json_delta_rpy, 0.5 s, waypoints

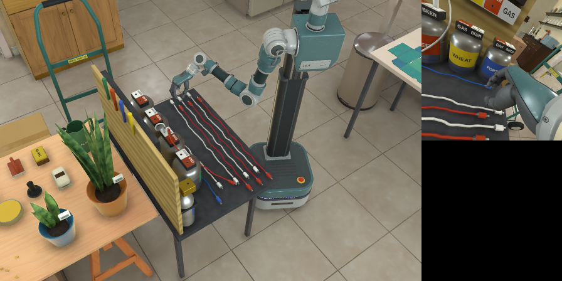R -57 -606 828, 28 -15 -95, 28 -93 23, 22, tips 15 28 125, 24 65 125, 6 65 125, -10 40 66, -22 39 59. Base. Camera 1500 -564 2334, -64 5 -77, 7 100 1

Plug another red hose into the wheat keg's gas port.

{"arm": {"position": {"x": -32.5, "y": 10.2, "z": -74.3}, "rotation": {"roll": 6.3, "pitch": 19.4, "yaw": 10.0}, "thumb": {"thumb_x": 0.4, "thumb_y": 0.4, "thumb_z": 0.5}, "index": {"index_x": 0.0, "index_y": -0.2, "index_z": 0.0}, "middle": {"middle_x": 0.2, "middle_y": 0.2, "middle_z": 0.0}, "ring": {"ring_x": 0.0, "ring_y": 0.0, "ring_z": 0.1}, "little": {"little_x": 0.2, "little_y": 0.6, "little_z": -0.3}}}
